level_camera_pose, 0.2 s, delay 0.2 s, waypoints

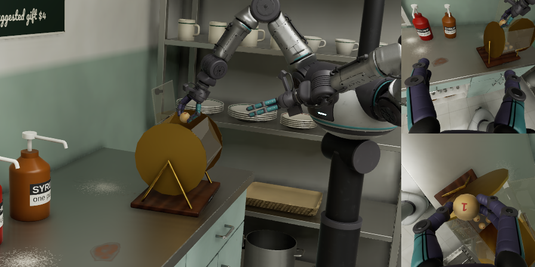R -24 378 1758, -45 89 -1, -67 -33 66, 25, tips 0 -21 96, 8 15 97, -8 16 97. L 164 276 1417, -73 43 54, 59 0 81, 83, tips 0 50 96, 8 -49 97, -8 -49 97. Camera 685, 1 24 97, 100 -6 0
R494595690455589499433467566025t500500500i500500500m500500500 L541569604427543554559500581083t500500500i500500500m500500500

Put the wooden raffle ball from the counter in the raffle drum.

R495591702457590502428464560010t500515495i500490497m500487496
